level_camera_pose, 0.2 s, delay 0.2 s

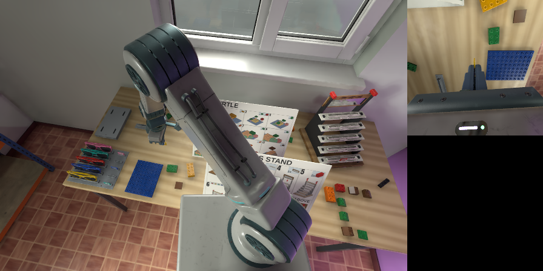R -179 722 433, -4 100 1, -12 0 -99, 1. Base. Head 0 57. Camera 869, 0 84 54, 100 0 0
R455681358496600501488500401001 B500500500 E500500

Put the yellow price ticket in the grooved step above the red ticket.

R480677358496600500491500400000 E499500
